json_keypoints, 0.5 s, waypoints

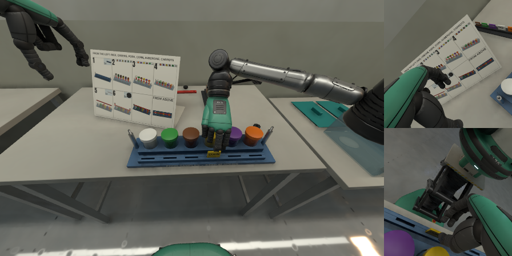R 411 -97 105, -3 1 -100, -99 11 3, 18, tips 15 30 125, 24 63 126, 6 63 126, -10 41 63, -22 40 57. L 478 271 309, 0 1 -100, -96 27 0, 70, tips 14 -4 124, 23 -89 125, 6 -89 125, -10 -40 66, -21 -39 60. Base. Head -2 34. Camera 160 -3 412, 72 -3 -69, -4 -100 1
{"right": {"points": [414.2, -97.2, 225.4, 429.3, -98.8, 104.9, 392.0, -94.5, 106.0], "thumb": [15.0, 30.5, 124.8], "index": [23.6, 63.1, 125.9], "middle": [5.9, 63.1, 125.7], "ring": [-10.0, 40.6, 63.4], "little": [-21.7, 39.7, 57.5]}, "left": {"points": [478.4, 270.2, 428.8, 434.9, 282.8, 308.9, 521.9, 258.8, 308.8], "thumb": [14.5, -3.7, 124.0], "index": [23.5, -88.9, 125.3], "middle": [6.1, -89.1, 125.1], "ring": [-9.8, -40.5, 65.9], "little": [-21.2, -38.8, 59.7]}, "base": [0.0, 0.0, 0.000], "head": [-0.040, 0.602]}

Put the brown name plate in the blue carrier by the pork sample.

{"right": {"points": [472.3, -190.7, 250.1, 486.4, -202.7, 129.6, 455.2, -174.2, 130.6], "thumb": [15.0, 27.9, 124.8], "index": [23.5, 65.0, 126.0], "middle": [5.9, 65.4, 125.8], "ring": [-10.0, 40.7, 65.8], "little": [-21.4, 39.5, 58.9]}, "left": {"points": [478.5, 269.5, 428.8, 434.9, 282.2, 308.9, 522.1, 258.2, 308.8], "thumb": [14.5, -3.2, 124.0], "index": [23.4, -89.0, 125.3], "middle": [6.1, -88.7, 125.2], "ring": [-9.9, -40.4, 65.1], "little": [-20.9, -38.8, 59.7]}, "head": [-0.038, 0.600]}
